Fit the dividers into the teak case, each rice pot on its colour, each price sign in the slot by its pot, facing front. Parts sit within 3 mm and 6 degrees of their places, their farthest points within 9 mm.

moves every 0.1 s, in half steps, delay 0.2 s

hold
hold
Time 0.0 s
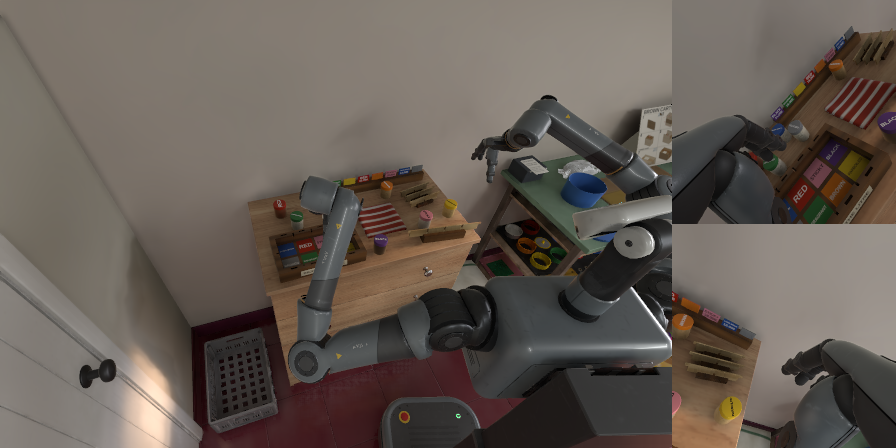C546 R619658469500600500499500600096t517487622i529606624m506607625r482607621e696633405 L494668415500600500502500400096t517513622i529394623m506393625r482393621e489684328

Rr501490501
Rr504458495
Rr505437468
Rr504447448
Rr501475453
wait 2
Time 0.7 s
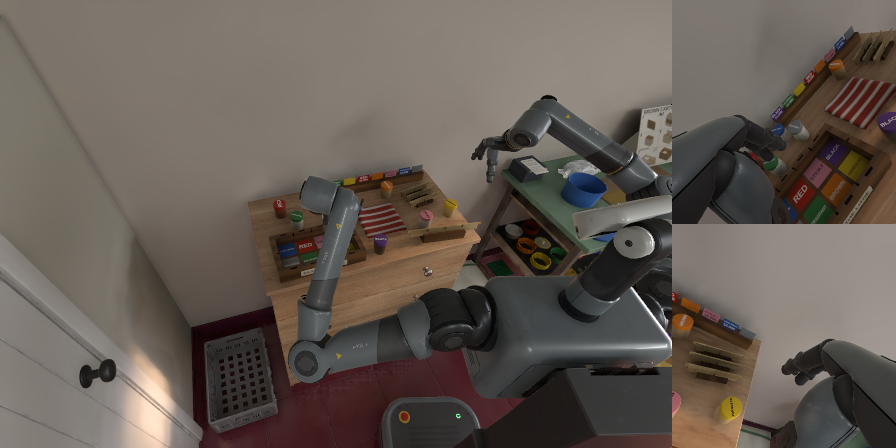C546 R619658469500600500499500600096t517487622i529606624m506607625r487552605e696633405 L494668415500600500502500400096t517513622i529394623m506393625r482393621e489684328

Rr500500497
R500496500 L500496500
R500488500e500490500 L500488500e500490500
R500478500e500478500 L500478500e501478498
R501468498e500466500 L501468498e501466498
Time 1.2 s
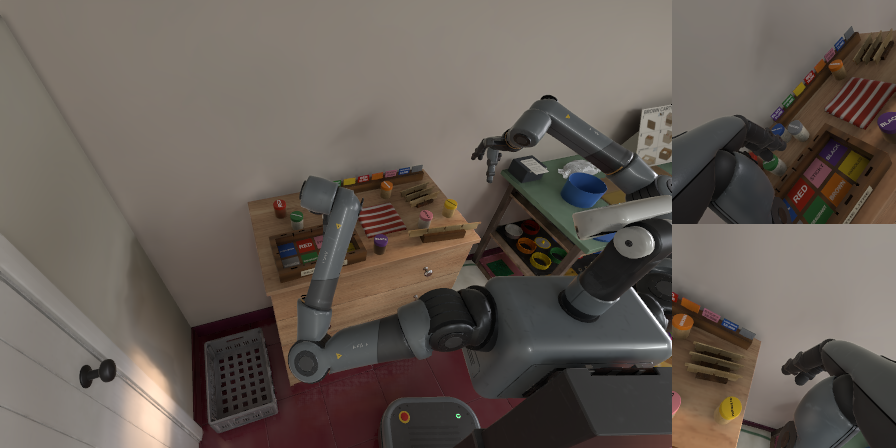C546 R619658469500600500499500600096t517487622i529606624m506607625r487540567e696633405 L494667415500600500502500400096t517513622i529394623m506393625r482393621e489684328

R501460498e500460500 L501460498e500460500
R501450498e498454499 L501450498e498454503
R500446500e497454500 L500446500e496452505
R500452500e500456500 L500454500e499456502
R500458500e500458500 L500458500e500458500
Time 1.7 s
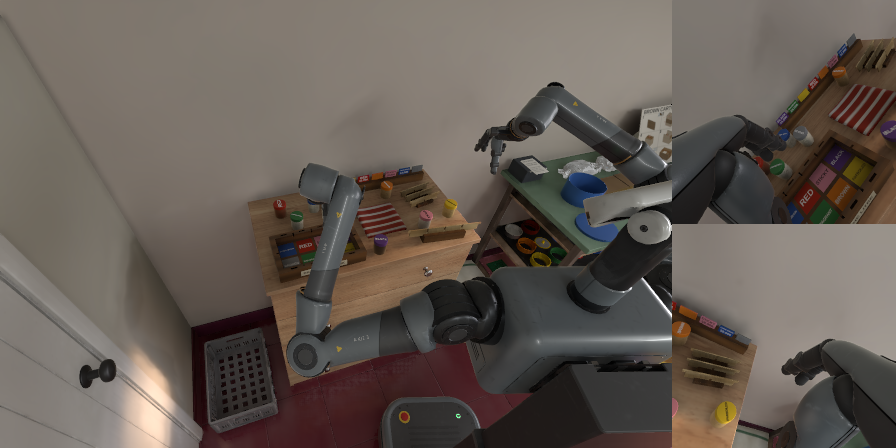C546 R619648469500600500499500600096t517487622i529606624m506607625r487540567e696624405 L494658415500600500502500400096t517513622i529394623m506393625r482393621e489675329

R500460500e500458500 L500460500e500460500
R500460500e500460500 L500460500e500460500
R500460500e500460500 L500460500e500460500
R500462500e500460500 L500460500e500460500
R500458500e500460500 L500458500e500460500
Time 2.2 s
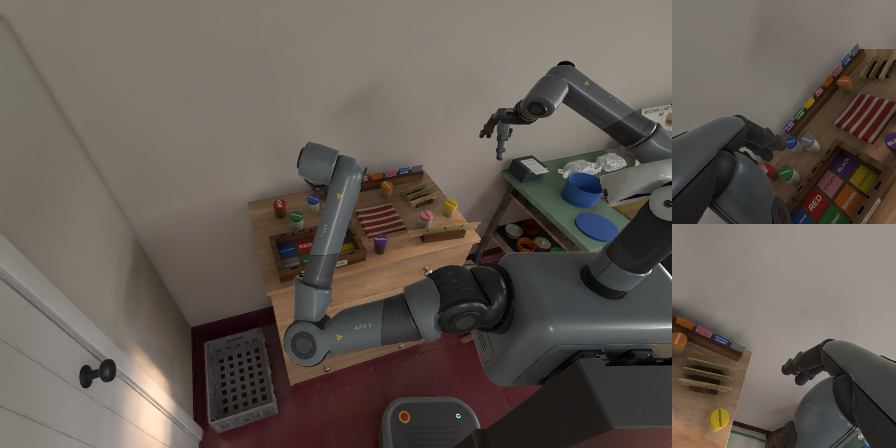C546 R619636469500600500499500600096t517487622i529606624m506607625r487540567e696613405 L494646415500600500502500400096t517513622i529394623m506393625r482393621e488663329

R501460498e500460500 L500460500e501460498
R501460498e500458500 L501460498e501460498
R500458500e500458500 L501458498e500460500
R500458500e500458500 L500458500e500460500
R500460500e500460500 L500460500e501458498
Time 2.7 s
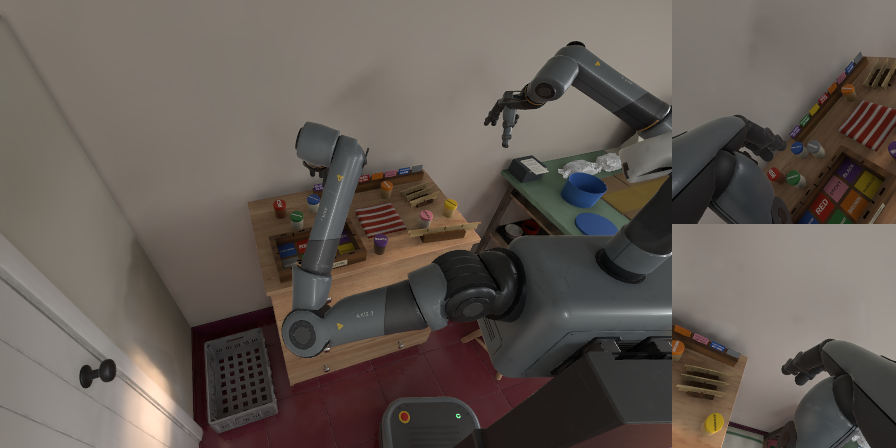C546 R619626469500600500499500600096t517487622i529606624m506607625r487540567e696602405 L494635415500600500502500400096t517513622i529394623m506393625r482393621e488652329

R500456500e500458500 L500458500e500456500
R500458500e500458500 L500458500e500458500
R501458498e500458500 L500458500e500458500
R501460498e500458500 L501458498e501460498
R500464500e503460500 L501464498e502462497
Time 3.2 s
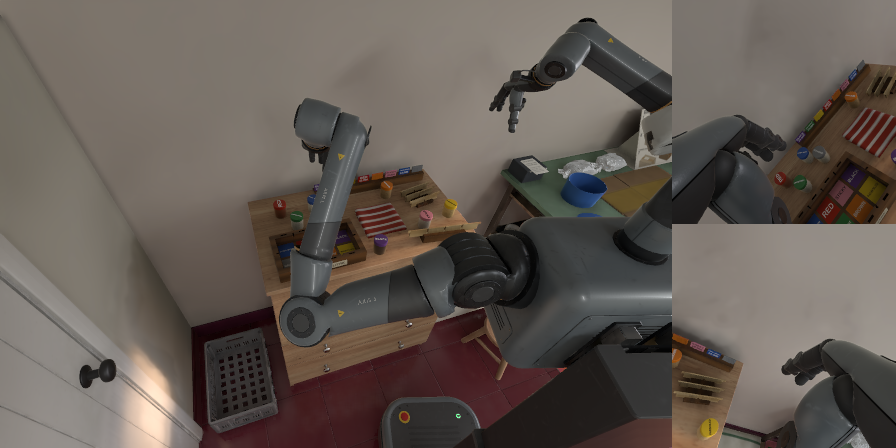C546 R619615469500600500499500600096t517487622i529606624m506607625r487540567e696590405 L494625416500600500502500400096t517513622i529394623m506393625r482393621e488641329

R500474500e503466500 L500474500e505470494
R500486500 L500486500e502482497
hold
hold
hold
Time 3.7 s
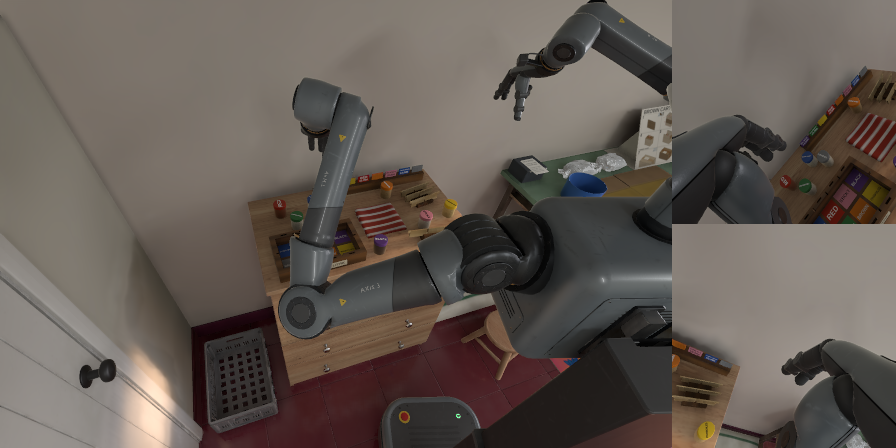C546 R619606469500600500499500600096t517487622i529606623m506607625r487540567e696581405 L494616415500600500502500400096t517513622i529394623m506393625r482393621e489632328

hold
hold
R501498498 B500500502
B500500510
B500500522
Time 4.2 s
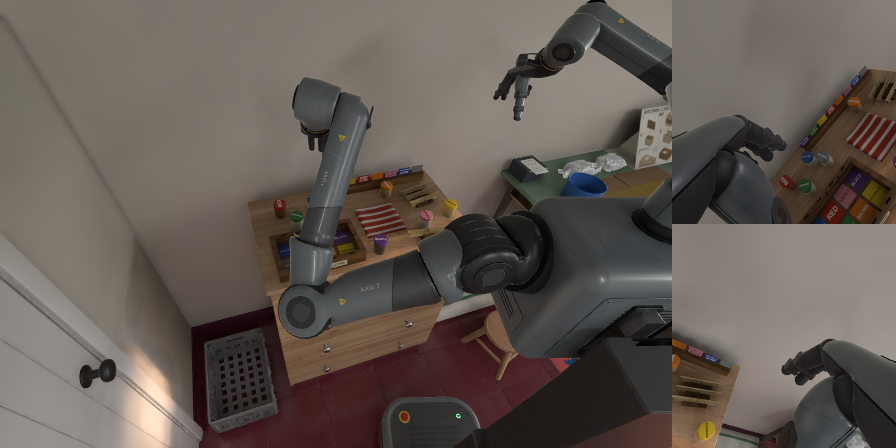C546 R619606469500600500499500600096t517487622i529606623m506607625r487540567e696581405 L494616415500600500502500400096t517513622i529394623m506393625r482393621e489632328

L498500499 B500500537
R493498500 L494500498 B500500548
B500500558
L494500495 B500500565
B500500571
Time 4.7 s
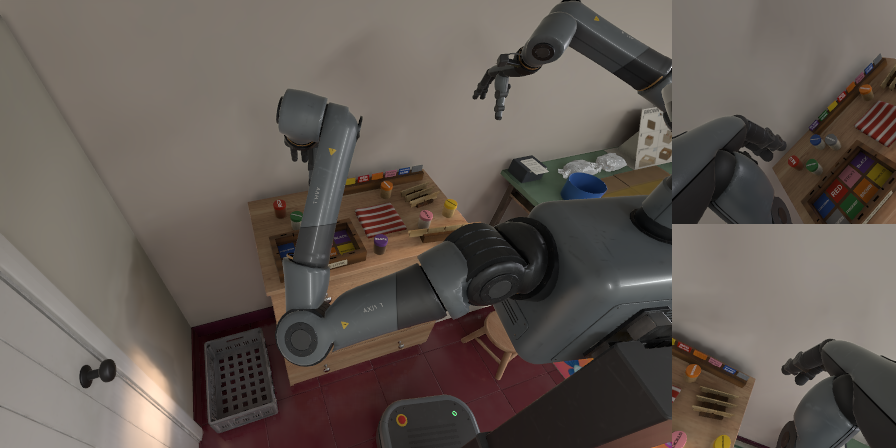C546 R605606470500600500490500599096t517487622i529606623m506607625r487540567e688581413 L486616404500600500512500401096t517513622i529394623m506393625r482393621e489632317

R501500498 B500500575
B500500578
B500500579
L501500498 B500500578
R500498497 B500500574
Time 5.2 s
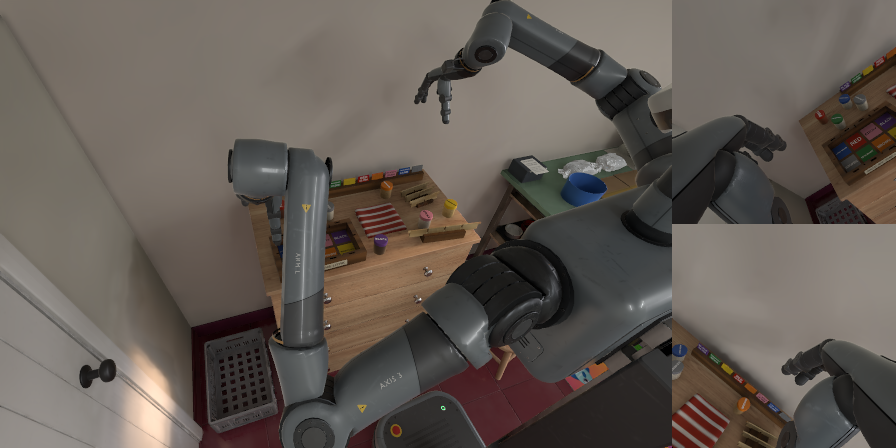C546 R561606461500600500461500592096t517487622i529606623m506607625r487540567e660581430 L466616364500600500540500408096t517513622i529394623m506393625r482393621e493632285

B500500568
R503498500 B500500560
L503498502 B500500550
B500500540
R504500505 B500500528
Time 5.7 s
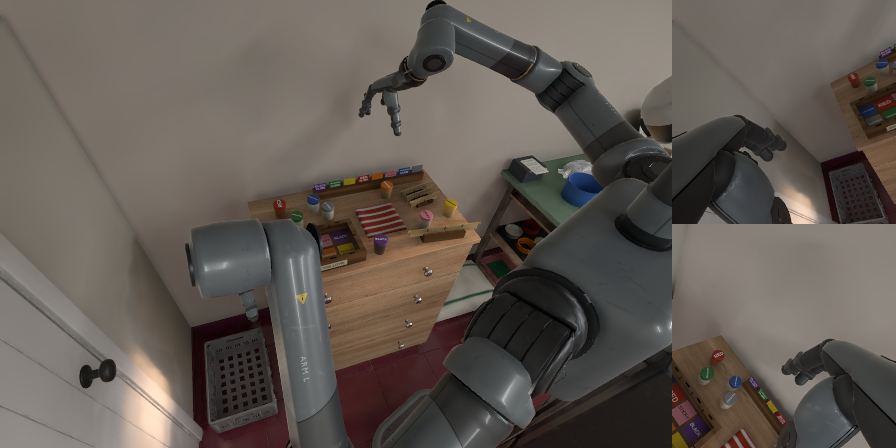C546 R526606444501600500439500579096t517487622i529606623m506607625r487540567e629581439 L459616325500600500562500421096t517513622i529394623m506393625r482393621e506632255

L502498504 B500500516
R505500504 L501498506 B502500508
R505500504 B511500513
B524501529
R492504504 L495504504 B538502547
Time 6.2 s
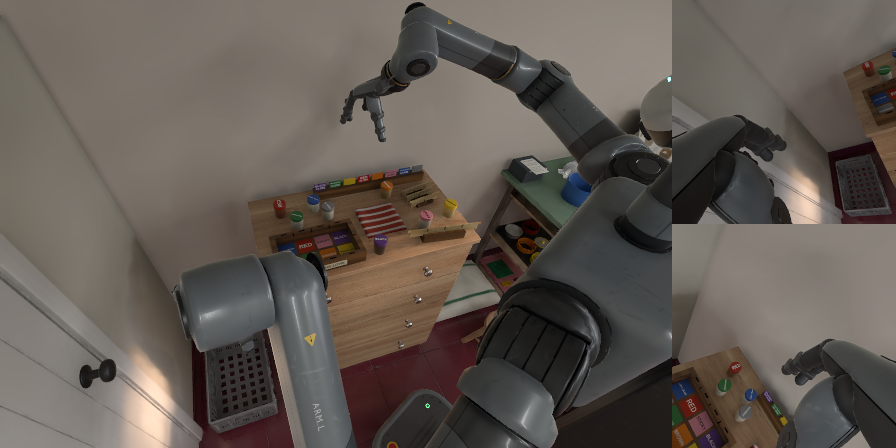C546 R517606437500600500433500574096t517487622i529606624m506607625r487540567e617581441 L459616314500600500568500426096t517513622i529394623m506393625r482393621e512632246

R479508505 L485508504 B548503560
B554503566
B556504568
B554503564
B547503556
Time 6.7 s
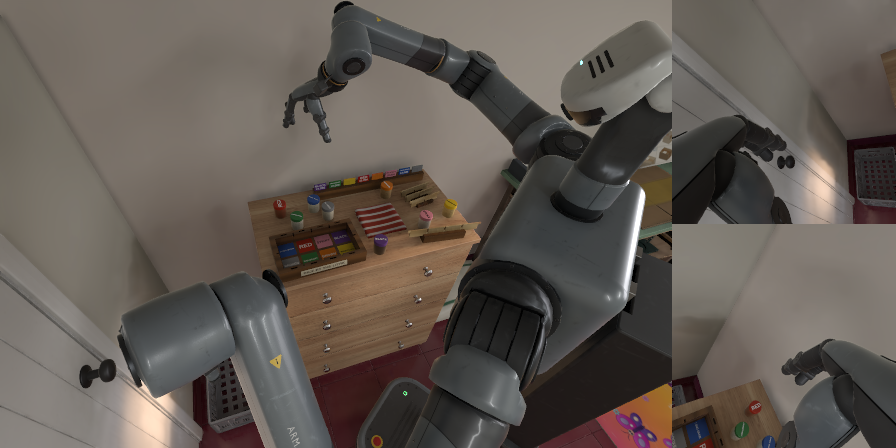C546 R477607433500600500420500560096t517487622i529606623m506607625r487540567e581581454 L445616301500600500581500441096t517513622i529394623m506393625r482393621e512632244

B537502543
R514494498 B524501529
L510496500
R513496502
L513494502
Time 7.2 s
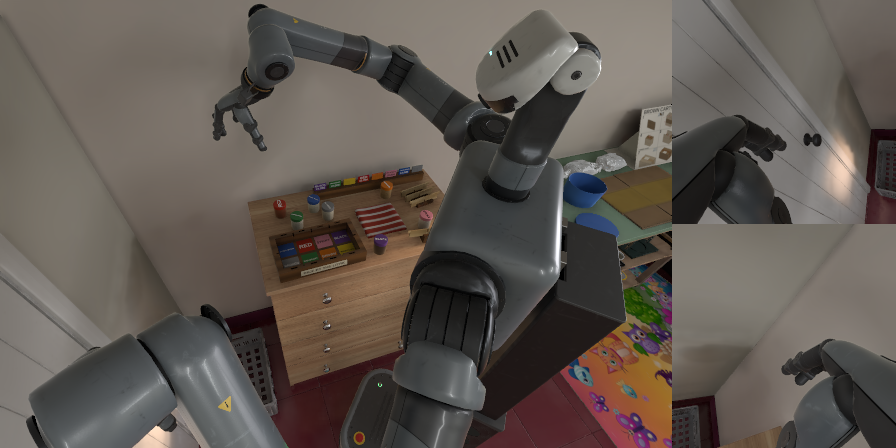C546 R444607422501600500411501545096t517487622i529606623m506607625r487540567e539581461 L435616286500600500590500456096t517513622i529394623m506393625r482393621e511632242

hold
hold
hold
hold
hold
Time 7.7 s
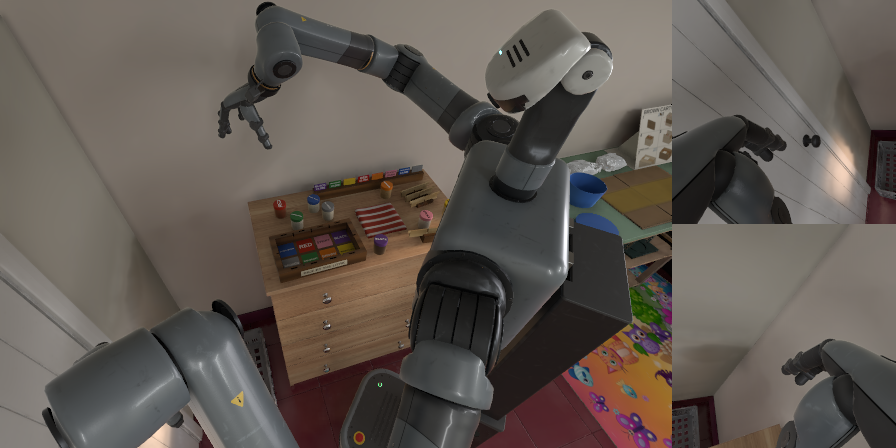C546 R448606423500600500411500546096t517487622i529606623m506607625r487540567e540581461 L437615287499600500589500455096t517513622i529394623m506393625r482393621e511632242

hold
hold
hold
hold
R500504497497500500500
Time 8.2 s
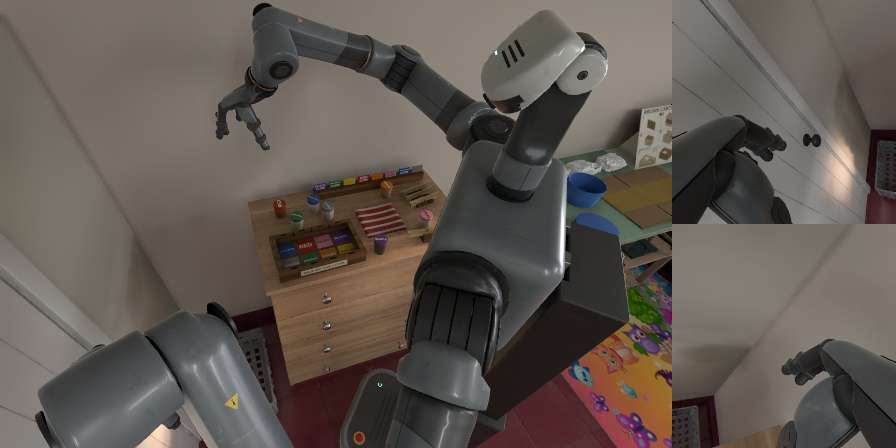C546 R447606423500600500411500546096t517487622i529606623m506607625r487540567e539581461 L436616287500600500589500455096t517513622i529394623m506393625r482393621e511632242

R503504492493498500500
R508504489488496499500e508500506
R515504486487496498500e510500507
R519504484482496497500e513502509
R522504479477496498500e522500514
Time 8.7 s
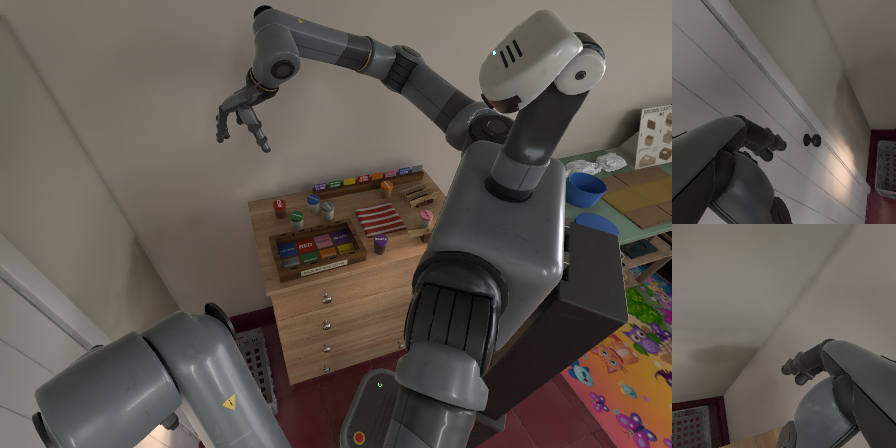C546 R447607421501600496410502544096t517487622i529606623m506607625r487540567e540582462 L436616287500600500589500455096t517513622i529394623m506393625r482393621e511632242

R523504475474496498500e524502515
R525502472471496496500e526504516
R529498469466496495500e530502517
R535494466462496498500e530506517
R537486465458498497500e536506519
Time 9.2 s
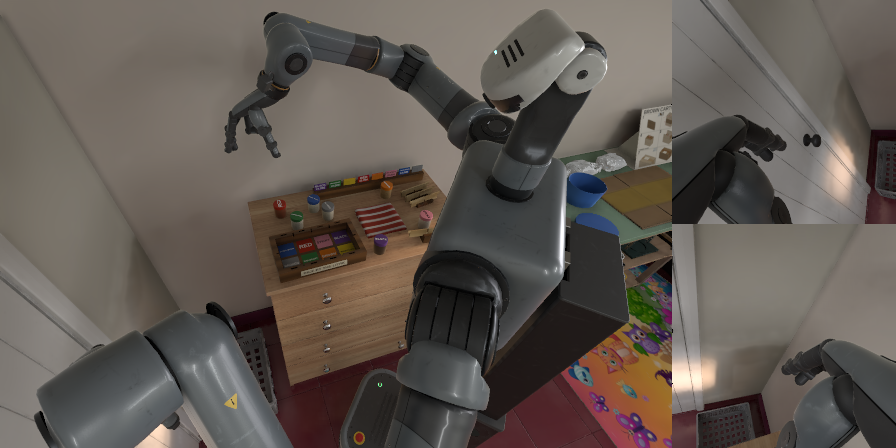C546 R454608413504596472409515539096t517487622i529606623m506607625r487540567e546582465 L436616287500600500589500455096t517513622i529394623m506393625r482393621e511632242

R539480464455500494500e539504518
R540474465450502494500e542506518
R539466466446504493500e544506517
R538456471443508491500e548500515
R535448476439512488500e551502515
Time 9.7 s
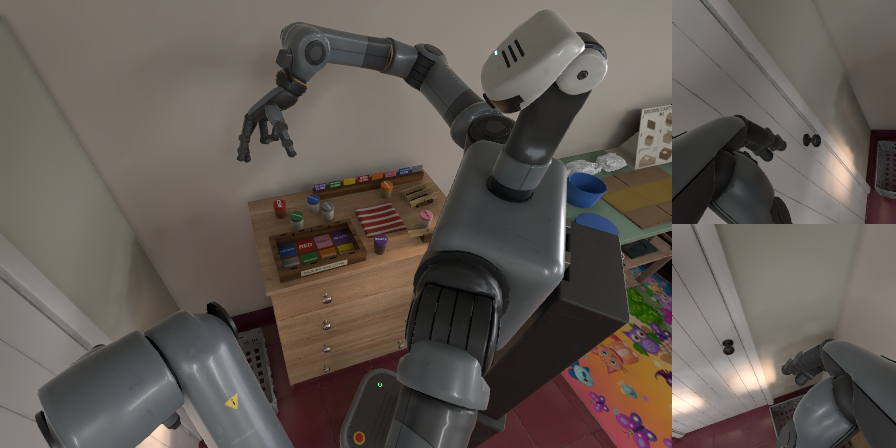C546 R464602402507576436410532529096t517487622i529606623m506607625r487540567e555583470 L436616287500600500589500455096t517513622i529394623m506393625r482393621e511632242

R532440483436514486500e551502512
R526434494435518485500e556500511
R520430507433524484500e560498509
R511428523430528481500e563498506
R502430538426532479500e560498502
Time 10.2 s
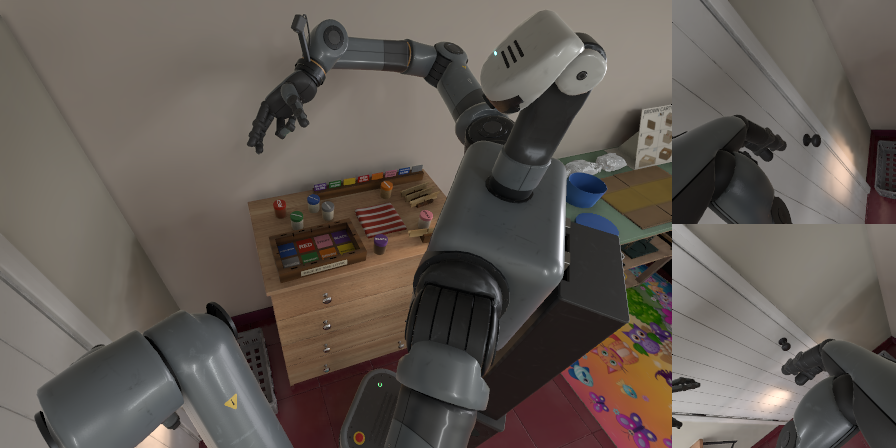C546 R472585396501528404418555515096t517487622i529606623m506607625r487540567e569583474 L436616287500600500589500455096t517513622i529394623m506393625r482393621e511632242

R493436554427536475500e562496500
R487446572428540473500e562492496
R482460590428544470500e565490492
R480478606426548466500e565488488
R481498619425552463500e563486484
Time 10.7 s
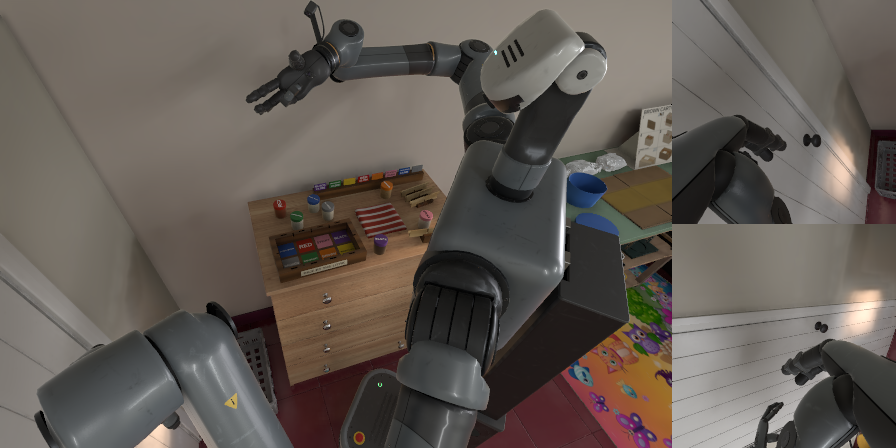C546 R470566410468468411434575496096t517487622i529606623m506607625r487540567e586582474 L436616287500600500589500455096t517513622i529394623m506393625r482393621e511632242

R485524630428554460500e563484481
R495548634429554459500e561480477
R509570635431556455500
R524594631431558453500
R541614621432558451500
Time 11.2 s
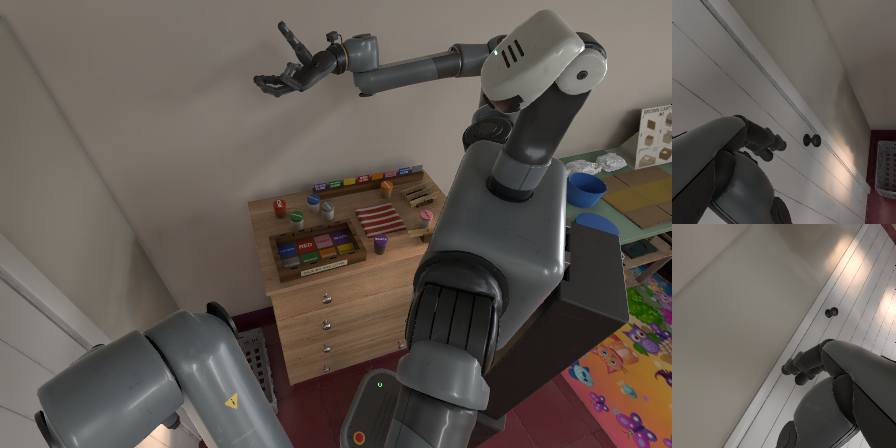C546 R465570446421447471455584468096t517487622i529606623m506607625r487540567e603578470 L436616287500600500589500455096t517513622i529394623m506393625r482393621e511632242

R562632606433558449500
R582642588434558448500
R600646567434558448500e545470458
R629656551434560445500e547470452
R667688549450556437500e542474452
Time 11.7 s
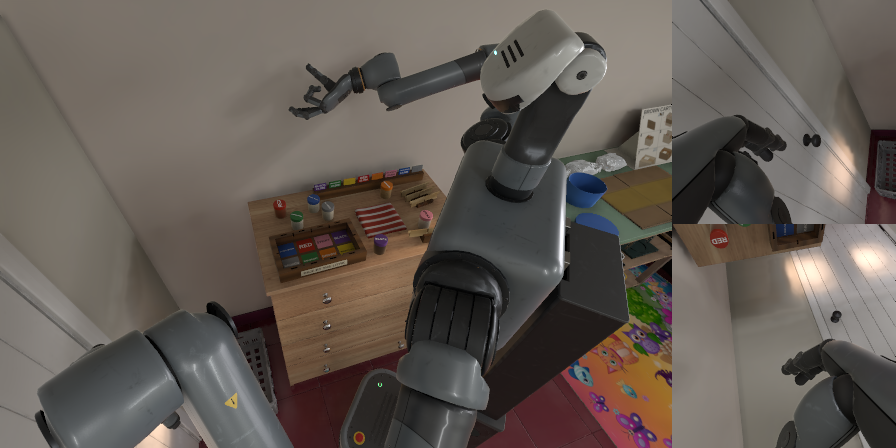C546 R478601476408486536466574441096t517487622i529606623m506607625r487540567e617571461 L436616287500600500589500455096t517513622i529394623m506393625r482393621e511632242

R690712551477538429500e527484465
R704712541495516425500e514492481
R731698528495506418500e507490487
R728652512487502419500e497482490
R696594495478502432500e489480495
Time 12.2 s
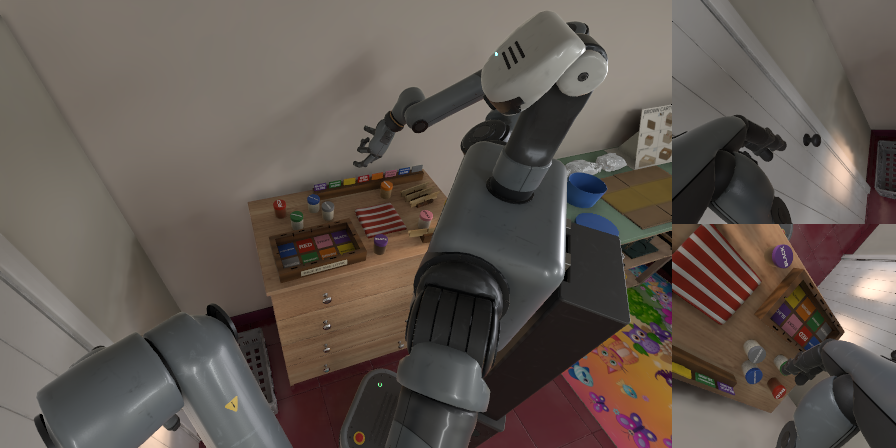C546 R530659491446553565484569430096t517487622i529606623m506607625r487540567e626565450 L436616287500600500589500455096t517513622i529394623m506393625r482393621e511632242

R657554477471500445500e487482498
R633532465467498454500e484484501
R618520457465496463500e483484500
R600510454463496469500e483486503
R586502453463498476500e483488503
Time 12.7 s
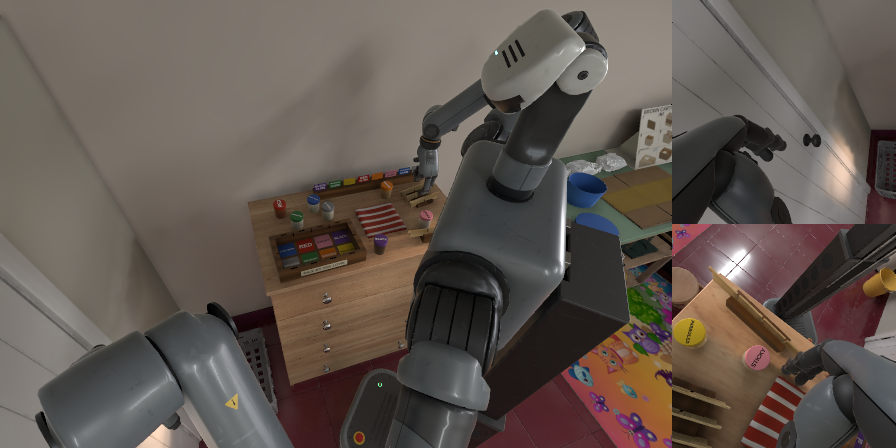C546 R579680485484587548518550415096t517487622i529606623m506607625r487540567e624560448 L436616287500600500589500455096t517513622i529394623m506393625r482393621e511632242

R571496453463498483500e485490504
R557492452467498488500e486492502
R543488454469498492500e486492502
R534486460472500495500e488494503
R526486464475500497500e490494503
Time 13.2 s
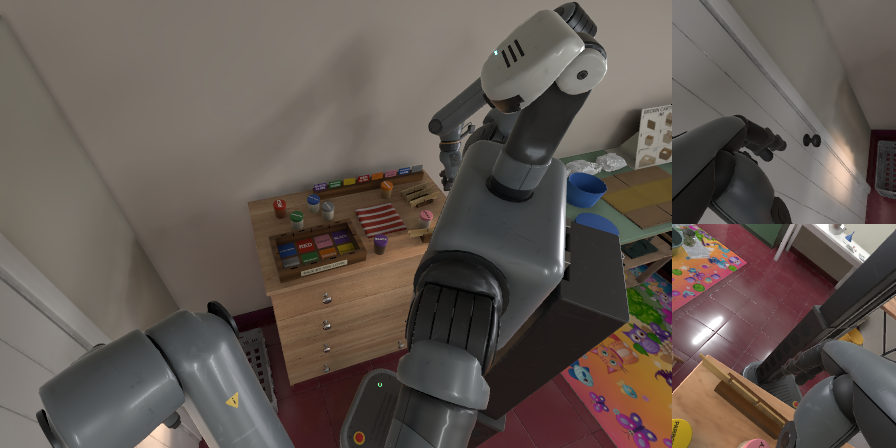C546 R600680470500599517525516405096t517487622i529606623m506607625r487540567e620556448 L436616287500600500589500455096t517513622i529394623m506393625r482393621e511632242

R519486470478500499500e490494503
R515488476483500500500e492496501
R510492483487500501500e494498501
R507494487492502501500e496498502
R502496494494502501500
